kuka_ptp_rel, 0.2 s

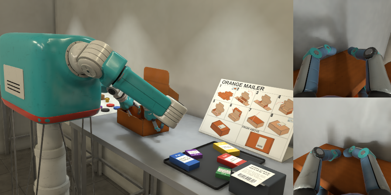R joints 43 37 -57 109 -153 91 121, 473 -177 28, 47 -9 -88, -52 78 -36, 11, tips 0 -12 120, 12 0 121, 0 13 120, -12 0 120. L joints 51 24 -64 94 20 -76 -69, 529 64 32, 61 -8 -79, 67 59 46, 34, tips 0 24 123, 24 0 123, 0 -24 123, -24 0 123. Torso joints 508. Base. Camera -454 -991 448, 70 68 -21, 71 -71 4

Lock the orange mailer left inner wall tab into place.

R: GRIP(0.3)
L: PTP_REL {A1 -0.78, A2 1.31, A3 1.76, A4 1.54, A5 1.67, A6 1.52, A7 0.31}
L: GRIP(31.6)
L: SET_middle({middle_x 0.0, middle_y 0.5, middle_z 1.2})
